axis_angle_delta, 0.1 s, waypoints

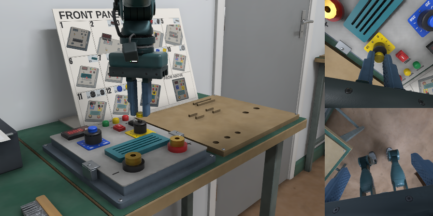R 412 -63 270, 0 0 -100, 0 -100 0, 110. L 280 539 71, 0 0 -100, 44 90 0, 17. Base. Camera -338 581 269, 94 -14 -30, -15 -99 -1

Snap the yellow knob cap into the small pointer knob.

right position: 0.0 0.0 0.0
left position: -0.1 0.2 -0.3; rotation: 0.83 0.01 -0.55 0.5; gripper: 0.0
base: 0.1 0.0 0.0
